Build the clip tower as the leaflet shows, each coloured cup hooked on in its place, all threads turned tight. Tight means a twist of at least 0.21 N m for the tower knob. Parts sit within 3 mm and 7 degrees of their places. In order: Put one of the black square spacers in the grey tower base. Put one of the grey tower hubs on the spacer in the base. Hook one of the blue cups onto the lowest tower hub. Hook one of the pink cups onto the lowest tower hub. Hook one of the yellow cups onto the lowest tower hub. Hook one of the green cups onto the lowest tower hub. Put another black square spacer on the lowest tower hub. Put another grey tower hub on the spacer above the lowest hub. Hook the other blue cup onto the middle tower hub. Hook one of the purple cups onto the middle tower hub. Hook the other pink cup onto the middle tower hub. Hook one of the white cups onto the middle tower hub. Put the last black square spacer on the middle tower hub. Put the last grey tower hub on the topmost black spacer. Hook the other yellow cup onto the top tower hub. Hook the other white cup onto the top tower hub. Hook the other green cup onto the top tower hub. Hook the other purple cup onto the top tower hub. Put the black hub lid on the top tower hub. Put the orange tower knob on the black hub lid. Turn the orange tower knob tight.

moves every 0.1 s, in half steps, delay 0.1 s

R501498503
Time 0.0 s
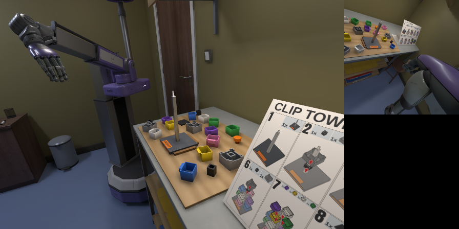C520 R384512416500600500582500443093t515490622i521603619m504605623r487605619l472601598e365469452

R501492503
R501480503e500482500
R502468501e498470499
R502464501e500464500
R502474501
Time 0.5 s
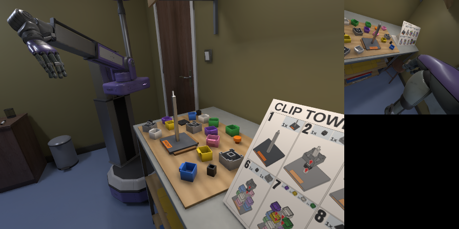C520 R384508416500600500582500443093t515490622i521603619m504605623r487605619l472601598e365466452

hold
hold
hold
hold
hold
B499496502
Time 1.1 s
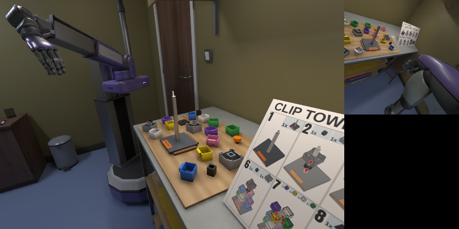C520 R384506415500600500582500443093t515490622i521603619m504605623r487605619l472601598e365463452

B498488505
B497478509
R496502498 B496469513
B495461517
B493454520
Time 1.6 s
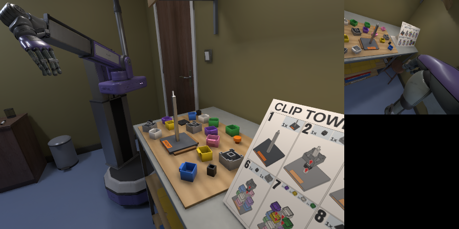C520 R383506408500600500584500445093t515490622i521603619m504605623r487605619l472601598e363463445

B493448523
B492443525
B492439526
B491435528
B491433529
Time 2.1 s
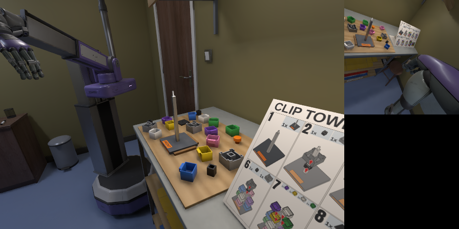C520 R381506389500600500588500452093t515490622i521603619m504605623r487605619l472601598e358463423

B492434529
B492435528
B492437527
B492441526
B492445524
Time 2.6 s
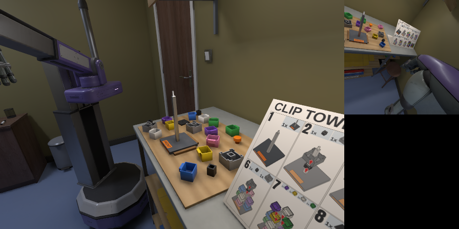C520 R380506361500600500593500462093t515490622i521603619m504605623r487605619l472601598e354463395

B493451521
B494458518
B495467515
B496475511
B498484507
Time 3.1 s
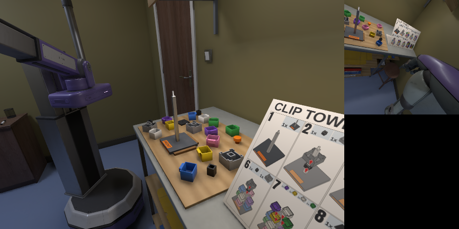C520 R381506344500600500595500468093t515490622i521603619m504605623r487605619l472602598e353463375

B499492503
B500495503
B500492505
B501485509
B501477513
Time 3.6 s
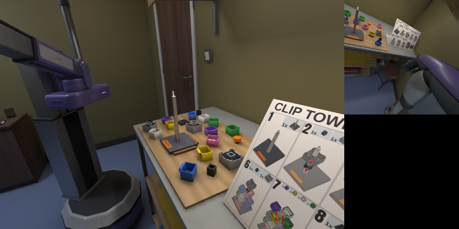C520 R383506341500600500595500470093t515490622i521603619m504605623r487605619l472601598e353463370

R500500497 B501470517
B501464521
B502458525
B503452529
B503446532
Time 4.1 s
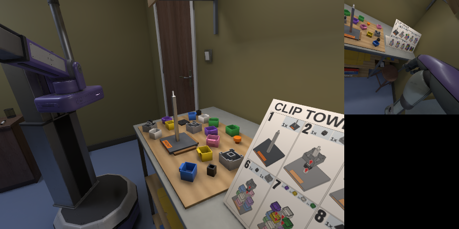C520 R391506328500600500597500477093t515490622i521603619m504605623r487605619l472601598e359463356

B503441535
B503438537
B504434540
B504430542
B504427543
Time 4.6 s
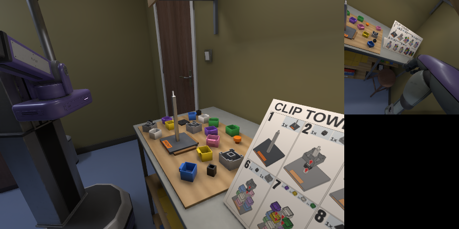C520 R407506309500600500599500489093t515490622i521603619m504605623r487605619l472602598e373463331

B504427543
B505425544
B505423546
B505424545
B505425545
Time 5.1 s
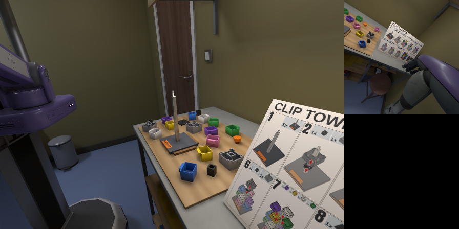C520 R435506283500600500600500507093t515490622i521603619m504605623r487605619l472602598e395463302

B505427543
B504429543
B504432541
B504434539
B503439536
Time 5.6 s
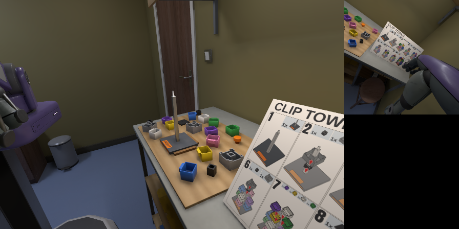C520 R463506266500600500598500522093t515490622i521603619m504605623r487605619l472602598e420463278

B503442534
B502448531
B502453528
B502460524
B502466520
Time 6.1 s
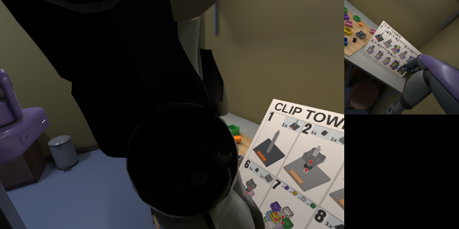C520 R483506256500600500595500532093t515490622i521603619m504605623r487605619l472602598e442463262

B501472517
B500479513
B500486508
B500493504
hold
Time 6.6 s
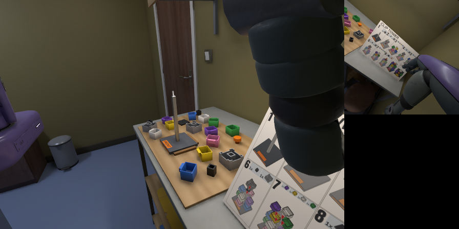C520 R494506252500600500593500538093t515490622i521603619m504605623r487605619l472602598e453463256

hold
hold
hold
hold
Ri499500500m500491501r500497501
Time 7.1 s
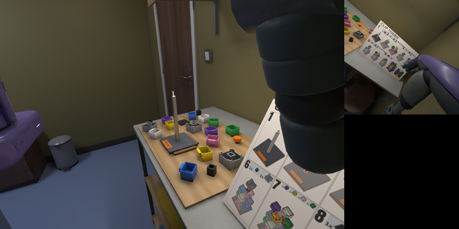C520 R494506252500600500593500538093t515490622i521603619m504605623r487605619l472602598e453463255

Ri497500500m500472498r500478503l501490505
Ri495500500m501447483r501450493l503466506
Rm502445468r503435467l507442491
Ri497500500m502462468r503453460l508446473
Rr502477467l505468472
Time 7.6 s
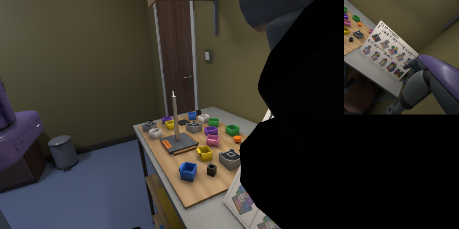C520 R494506252500600500593500538070t515490622i516603619m505546602r489543603l478555600e453463255

Rm501495491r501494485l504487478
Rr501498494l503496490
R499500506t500503500i500498501r501499497l502498494
R500506516502504500500t500506500i500495502
R503518534502508502500t500509500i500492502r500500499
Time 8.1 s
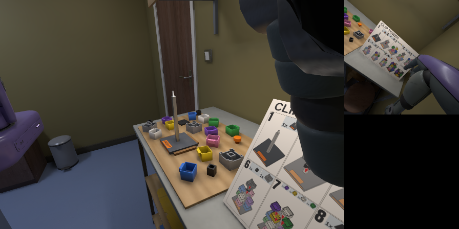C520 R494506252500600500593500538063t515492622i515602619m506537587r492531579l481532572e453463256

R505534560504514501500t500510500i500491502
R508550584506520501500t500511500i500491502
R509562604510524503500t500511500
R510568614512528502500t500510500i500495501
R511568618512528500500t500508500i500494501
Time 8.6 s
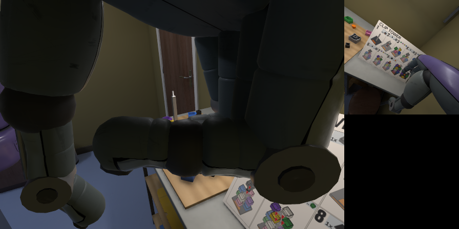C520 R496515267499600505597500526043t515506622i516590622m506537587r492531578l481532571e452472270

R511572620512528500500t500506500i500491501
R511570620512528500500t500505500i500489501
R511572618512528500500t500504500i500489500
R511570618512528498500t500504500i500491500
R511570616510528499500t500505500
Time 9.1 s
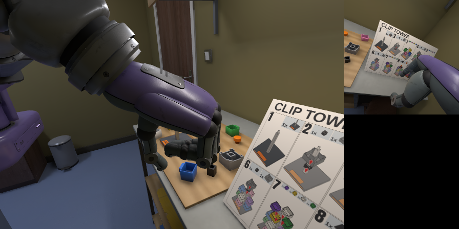C520 R499534298501599516600499500024t515517622i516575623m506537587r492531578l481532571e450488297

R513572615510530497500t500501500i500497500
R513574617512530496500t501509498i501485498m500499498r500499498l501500498
R515572615512528496500t500497500i499500500m500500499r499500500l501500500
R518572613512528496500t500499500r499500500l501500500
R524576612514530496500t499500501m500500501r500500501
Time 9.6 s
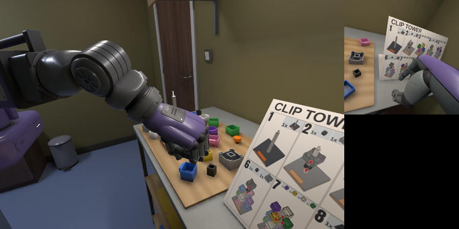C520 R503552326508597524597498476016t515521622i515567623m507536586r491531578l481532570e448504324

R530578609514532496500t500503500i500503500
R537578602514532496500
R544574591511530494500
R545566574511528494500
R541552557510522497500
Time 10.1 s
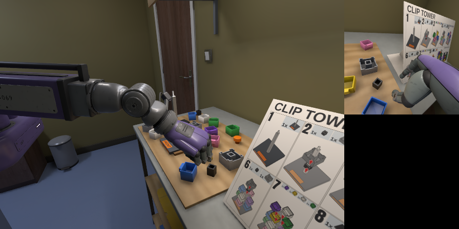C520 R512571351518594530588499452017t515523622i515572623m507536587r491531579l482532571e451520347

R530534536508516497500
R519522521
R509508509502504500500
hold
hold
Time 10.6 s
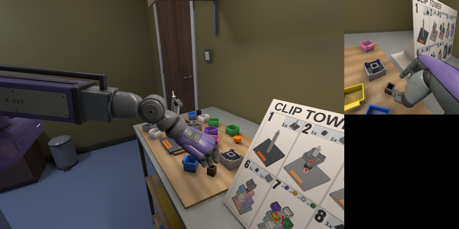C520 R518577358522592532583500444017t515523622i515572623m507536587r491531579l482532571e457528356

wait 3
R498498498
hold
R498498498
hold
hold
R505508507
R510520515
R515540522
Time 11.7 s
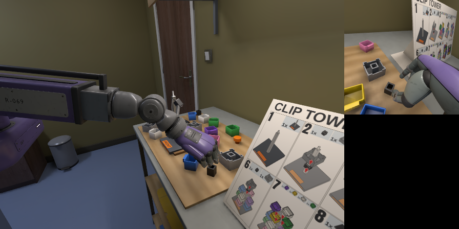C520 R518578358522592532582500443017t515523622i515572623m507536587r491531579l482532571e457528356

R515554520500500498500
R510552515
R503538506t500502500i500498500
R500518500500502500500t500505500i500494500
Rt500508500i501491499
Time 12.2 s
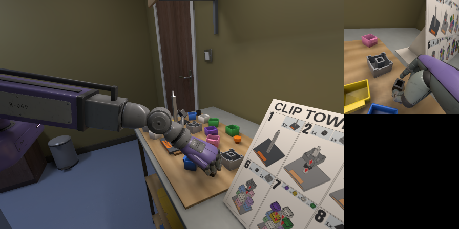C520 R521588362523592532582499443016t515523622i515572623m507536587r491531579l482532571e460537359

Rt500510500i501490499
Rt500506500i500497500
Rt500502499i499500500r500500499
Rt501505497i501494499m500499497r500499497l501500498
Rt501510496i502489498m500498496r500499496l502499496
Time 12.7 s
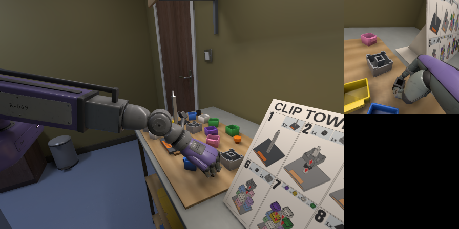C520 R521589362523592532582500443007t515530623i515566623m507536587r491531579l482532571e461538359

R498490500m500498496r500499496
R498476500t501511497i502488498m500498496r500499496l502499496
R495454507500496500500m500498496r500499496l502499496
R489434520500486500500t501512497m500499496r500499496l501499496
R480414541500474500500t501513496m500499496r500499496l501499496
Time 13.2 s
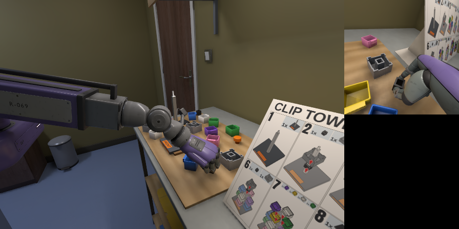C520 R521585363523592532582500443004t515529622i516563622m507533581r492530573l483531565e460535360

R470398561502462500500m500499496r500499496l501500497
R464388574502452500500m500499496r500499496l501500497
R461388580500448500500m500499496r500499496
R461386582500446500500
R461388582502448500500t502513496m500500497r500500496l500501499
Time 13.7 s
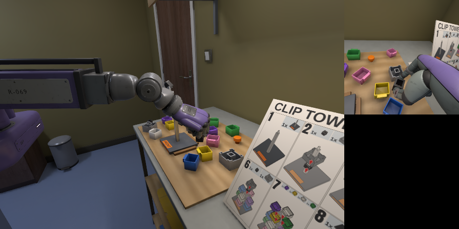C520 R514562377512592537596500471003t515529622i517563622m507532575r492528568l484530559e455515363

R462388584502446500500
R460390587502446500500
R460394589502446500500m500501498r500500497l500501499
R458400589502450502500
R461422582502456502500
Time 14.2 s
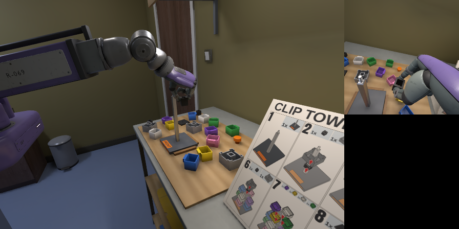C520 R505538395497592538600499509003t515529622i517563622m507532572r492528566l483531557e454494369

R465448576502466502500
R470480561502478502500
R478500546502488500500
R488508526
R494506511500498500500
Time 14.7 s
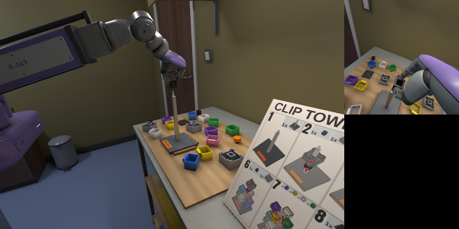C520 R496525414486592536593500537004t515529622i517563622m507533571r492528564l483531556e454486378

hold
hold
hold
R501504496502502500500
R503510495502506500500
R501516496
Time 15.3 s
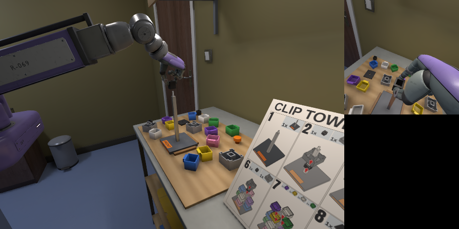C520 R495526416486592536592500538004t515529622i517563622m507533571r492528564l483531556e454487379

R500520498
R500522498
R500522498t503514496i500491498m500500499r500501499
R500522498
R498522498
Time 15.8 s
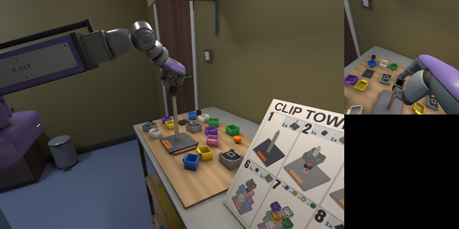C520 R496531415487592537593499536004t516529622i516563622m507533570r492528564l483531556e453491379

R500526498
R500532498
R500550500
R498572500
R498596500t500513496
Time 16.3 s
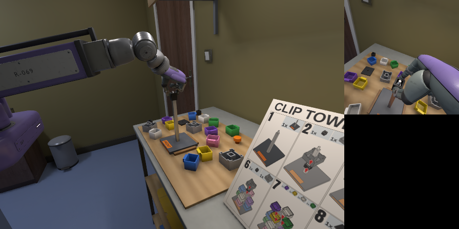C520 R496539415486592537593499536004t517529622i516563622m507533570r492529564l483531556e453497379

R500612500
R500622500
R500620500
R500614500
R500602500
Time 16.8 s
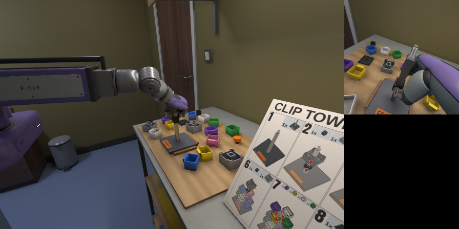C520 R496563415486592537593499536004t515529622i516563622m507533570r492529564l483531556e453519379

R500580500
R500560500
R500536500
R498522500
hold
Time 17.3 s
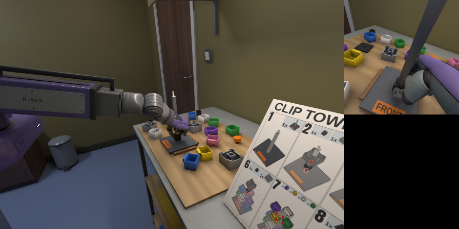C520 R496584416486592537593499536004t515529622i516563622m507533570r492529564l483531556e454534379

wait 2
Rt502510497i501493498
R500498500t501503499i500498499
Rt500499500i500501500r500500501
Rr500500501
Ri500501500r500500499
R500496498t500499500i500501500r500500499
R500484498t500497500i499504501m500500501r499500500
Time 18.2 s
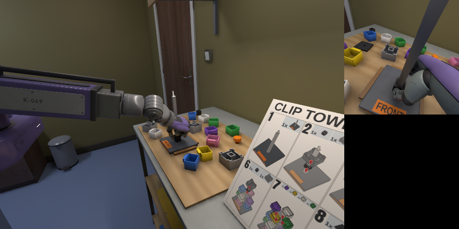C520 R496585416487592537593499536007t515527622i515565623m507533570r492529564l483531556e454535379

R497468496t500494500i499508501m500500503r500500503l500500502
R495460493t501492500i500510500m500501510r500499506l500499506
R491460481502498500500t500490500i500511500m500501506r499501509l499500510
R477472455504494501500t500490500i500511500m500502510l499501510
R460486433507488505500t500489500i500511500m500502507
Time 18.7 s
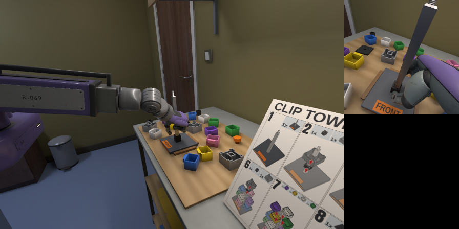C520 R495578413486592537593499536023t515517622i515577623m507534578r492529572l482531564e453529378

R442500432509478507500t500489500i500510499m499502507r500501503l500501504
R432506449509470509500t500494500r500501502l500501504
R429508486509464509500m500501502r500501502l500501502
R429508525507458509500l500501502
R429504571505456505500
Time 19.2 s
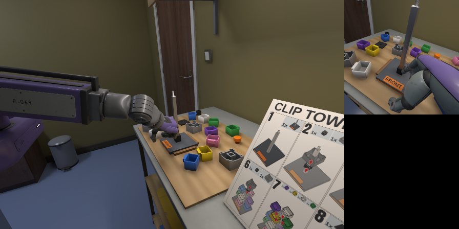C520 R481578403475588540585500552041t515506622i515588622m506536586r491531577l482532570e447530364

R435500607503456504500m500500501
R446496629502462500500l501500501
R459492637500466498500
R472490643499470496500
R481490644500470498500
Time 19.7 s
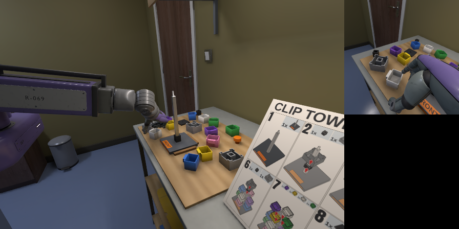C520 R466578429462588529562501579041t515506622i515589622m506536587r491531578l482532570e447530382

R490490629502474498500
R495492606502480498500
R499494575502486498500
R499496549
R499496522502496500500
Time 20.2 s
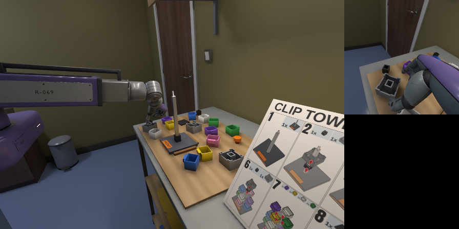C520 R465576453459588522548500588041t515506622i515589622m506536587r491531578l482532570e452529406

hold
R498498500
hold
hold
R490506503
R479518507500498500500
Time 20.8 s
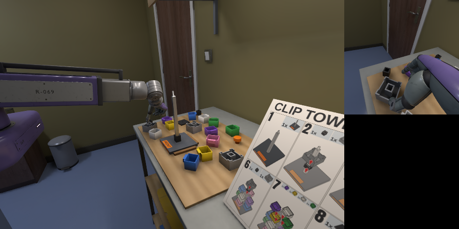C520 R464576457459588522546500589041t515506622i515589622m506536587r491531578l482532570e453529409

R471540510
R473554510
R483552507
R492538503i500498500
R498518498t500504500i500495501
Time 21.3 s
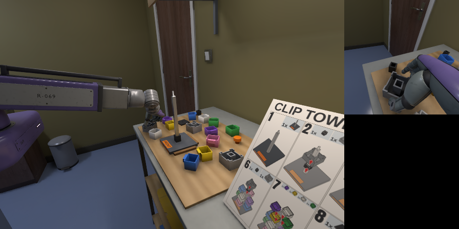C520 R459587459458588521545500589041t515506622i515589622m506536587r491531578l482532570e449537411

R500504498t500507500i500492501
Rt500510500i500491501
Rt500508500i500496500
Rt500498500i500499500
Rt501504499i501494500m500499497r500499497l501500498
Rt501510498i501487500m500498496r500499496l501499496
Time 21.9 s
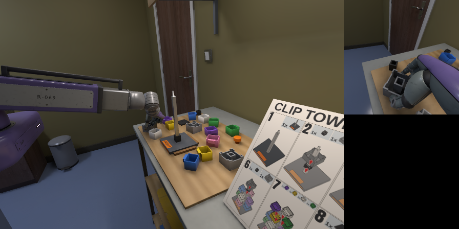C520 R459588459458588521545500589034t515511623i515582623m506536587r491531578l482532570e449539411

R500492498t501513498i501487500m500498496r500499496l502499496
R500478498t501516498i501484499m500498496r500499496l502499496
R505456491500504500500m500498496r500499496l502499496
R515432480500508500500m500499496r500499496l501499496
R531414461502516502500m500499496r500499496l501499496
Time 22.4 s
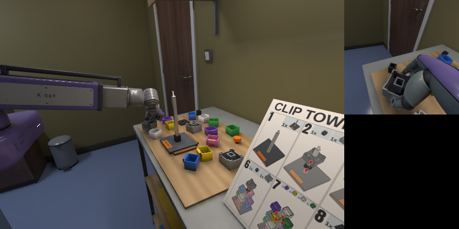C520 R459584459459588522546500589030t515511622i516579623m507533581r492530573l484531564e449536410

R547398447503522504500m500499496r500499496l500500497
R553390436503528504500m500499496r500499496l500500497
R557384433502530502500m500499496r500499496
R555384433502532500500m500500496r500500496l500501498
R553384436500534500500
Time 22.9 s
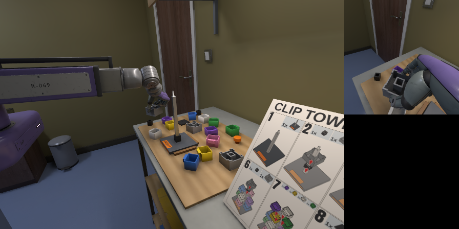C520 R471558446463587531563499577029t515511622i515579623m507532574r492528568l483530558e451517399

R553382434500536500500
R553384432498536500500m500500497r500500497
R554390425498536498500
R553400422498536498500
R551426422500532498500
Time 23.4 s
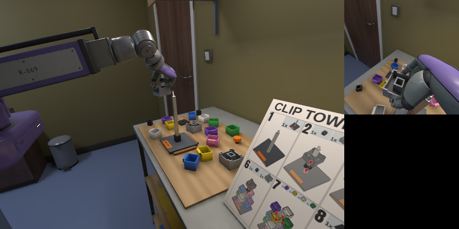C520 R483533431472588539581500558029t515511622i515579623m507532570r492528565l483531557e452494387

R550456426500526500500
R542486439498518500500
R530502457
R517508475
R506506489
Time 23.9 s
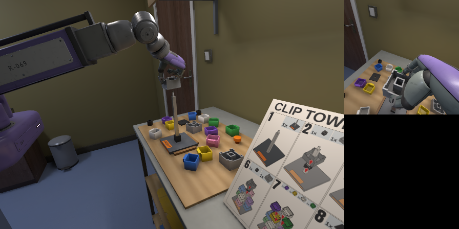C520 R494524416480588543591500541029t515511622i515579623m507532570r492528565l483531557e456486376

hold
hold
hold
R500504500500502502500
R502512502500504502500
R502518502500504502500
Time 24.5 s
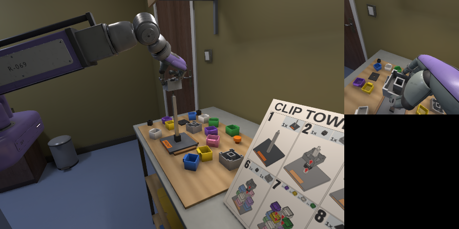C520 R495525415480588543591500541029t515511622i515579623m507532570r492528565l483531557e457487375

R500520500
R498522498
R498522498
R500522498
R500524498
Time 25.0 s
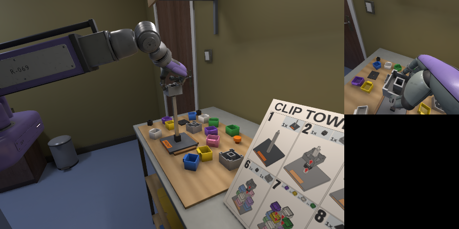C520 R496531415480588543592501540029t515511622i515579623m507532570r492528565l483531557e457491376

R500530498
R498540498
R500564498
R500588500
R500610500
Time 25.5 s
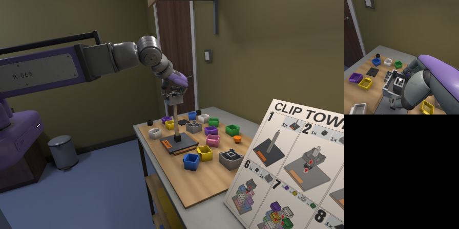C520 R496540415480588543592501540029t515511622i515579623m507532570r492528565l483531557e457499376

R498618500
R498616498
R498606498
R500584500
R500562500498496500500
